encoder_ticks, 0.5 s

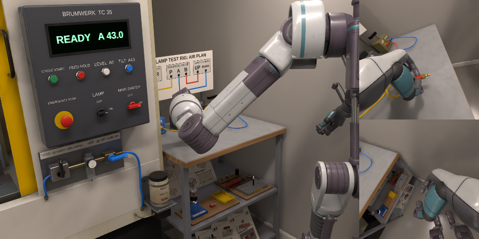R joints 4 17 -34 139 14 -89 88, 351 67 90, -16 74 -66, 78 -31 -54, 15, tips 24 33 133, 26 83 135, 8 55 93. L joints -10 42 33 101 77 -75 -38, 414 595 39, -10 -14 -99, -91 41 3, 0, tips 23 -43 132, 27 -69 135, 9 -56 78. Torso joints 538. Base. Camera -1240 341 645, 93 22 -29, 21 -98 -5
2096,2242,1663,3628,2208,1031,3044,15,24,33,133,26,83,135,8,55,93,1935,2529,2421,3195,2923,1190,1612,0,23,-43,132,27,-69,135,9,-56,78,538,0,0,2048

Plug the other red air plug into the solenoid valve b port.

2096,2242,1663,3628,2208,1031,3044,16,24,33,133,26,83,136,8,55,93,1950,2481,2437,3251,2772,1257,1876,0,27,-62,123,31,-52,125,9,-56,79,538,0,0,2048
